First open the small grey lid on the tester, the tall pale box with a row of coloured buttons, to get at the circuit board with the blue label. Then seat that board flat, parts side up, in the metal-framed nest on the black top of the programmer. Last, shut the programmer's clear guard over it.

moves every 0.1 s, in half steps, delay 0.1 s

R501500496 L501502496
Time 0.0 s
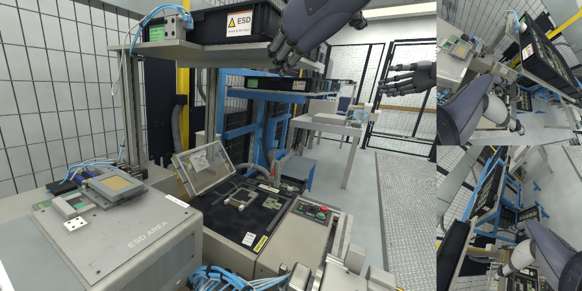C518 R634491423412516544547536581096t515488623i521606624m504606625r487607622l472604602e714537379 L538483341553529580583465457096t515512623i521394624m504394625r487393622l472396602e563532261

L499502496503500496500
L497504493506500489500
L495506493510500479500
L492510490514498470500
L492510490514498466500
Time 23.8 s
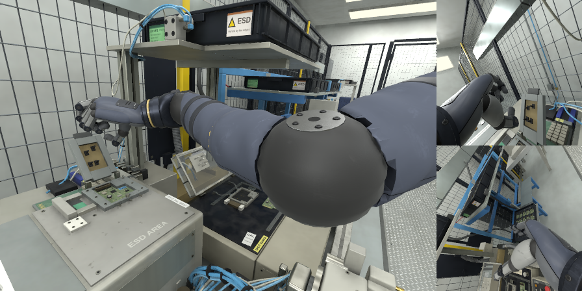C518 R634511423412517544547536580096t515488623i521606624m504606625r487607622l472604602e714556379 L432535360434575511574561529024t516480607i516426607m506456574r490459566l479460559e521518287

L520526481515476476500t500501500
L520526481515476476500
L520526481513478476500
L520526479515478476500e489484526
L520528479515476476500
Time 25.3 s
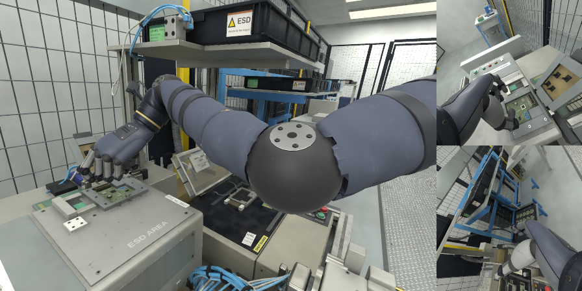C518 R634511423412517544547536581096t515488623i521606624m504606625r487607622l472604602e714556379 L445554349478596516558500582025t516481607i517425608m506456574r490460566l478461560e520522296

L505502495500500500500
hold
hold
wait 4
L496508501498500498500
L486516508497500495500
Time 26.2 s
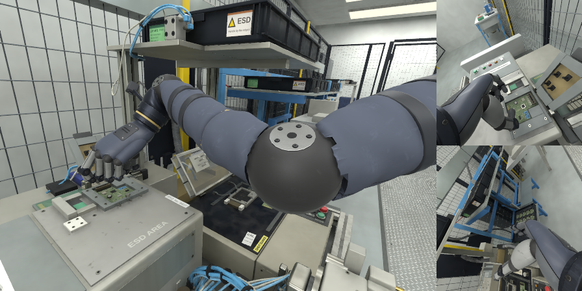C518 R634511423412517544547536581096t515488623i521606624m504606625r487607622l472604602e714556379 L445554349478596515558500582025t516481607i517425608m506456574r490460566l478461560e520522297

L477520514495500493500e484468554
L473524515494498491500e487474571
L469522515496498491500e498496587
L472526519496500491500
L485524515
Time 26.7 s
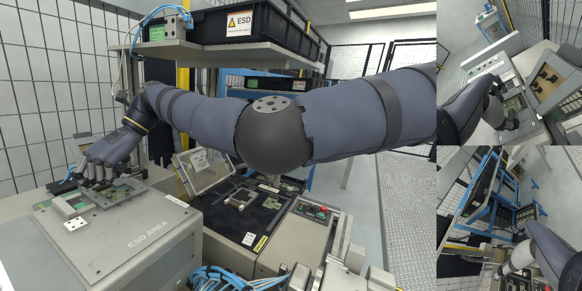C518 R634511423412517544547536581096t515488623i521606624m504606625r487607622l472604602e714556379 L436560354486598510557499582025t516481607i517425608m506456574r490460566l478461560e518517314

L499518508
L504516499
L505512495500500500500
L505510495
L505508497
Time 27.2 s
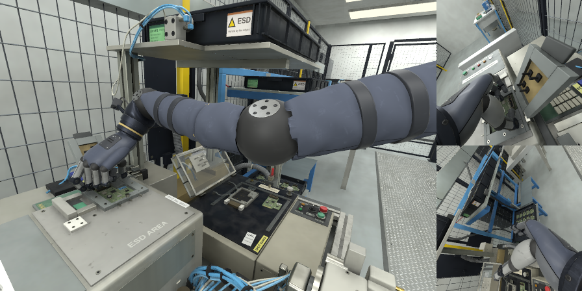C518 R634511422412517544547536581096t515488623i521606624m504606625r487607622l472604602e714556379 L435564356487599509557500582025t516481607i517425608m506456574r490460566l478461560e519518318

L505506495
hold
hold
L505502495
hold
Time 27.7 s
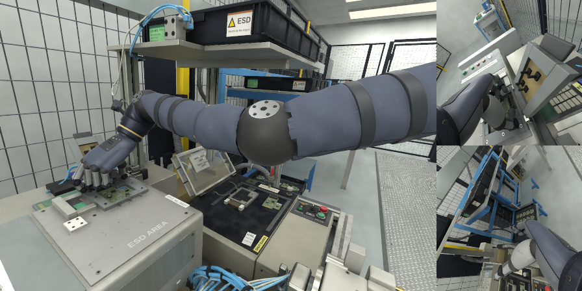C518 R634511423412517544547536581096t515488623i521606624m504606625r487607622l472604602e714557379 L434565356487599509557500582025t516481607i517425608m506456574r490460566l478461560e519518318

hold
L505504493
L505506493
L505508493i500499500
hold
Li499499500
L505508495t500501500
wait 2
Lt500500501i500501500
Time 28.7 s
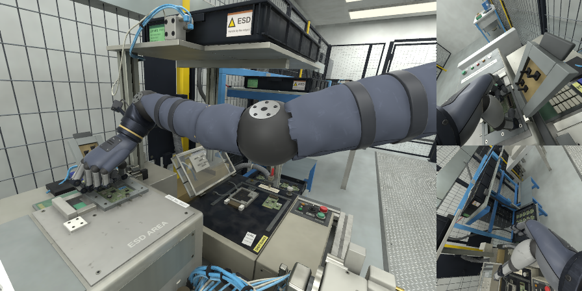C518 R634511423412516544547536581096t515488623i521606624m504606625r487607622l472604602e714557379 L434565356487599509557500582025t516481606i516425607m506456574r490460566l478461560e519519319

Lt500496500i500505500
L505508493
Li500505500
L503508493i500505500
Lt500498501
Lt500503501i501505501
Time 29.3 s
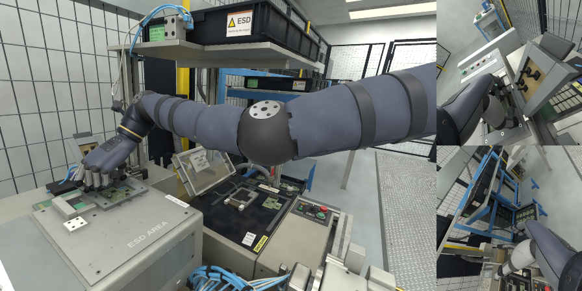C518 R634511423412516544547536581096t515488623i521606624m504606625r487607622l472604602e714557379 L435565356487599509557500582018t516478606i517433607m506456574r490460566l478461560e519519319

Li501504501
Li500502500
Lt500497500i500501499r500500499
Lt500494499i500502498m500500497r500500497l500500498
hold
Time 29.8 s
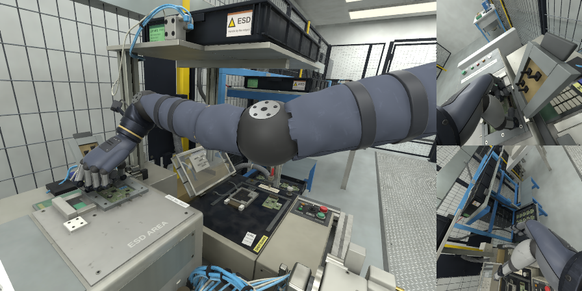C518 R634511423412516544547536581096t515488623i521606624m504606625r487607622l472604602e714557379 L435565356487599509557500582017t517477606i518434608m506456574r490460565l478461559e519519318

Li501505498m500500497r500500497l501500497
Lt500497499i501507498m500500497r500500497
Lt500496499m500500497r500500497l501499498
Li501508497m500500497r500500497l500500498
L503506493
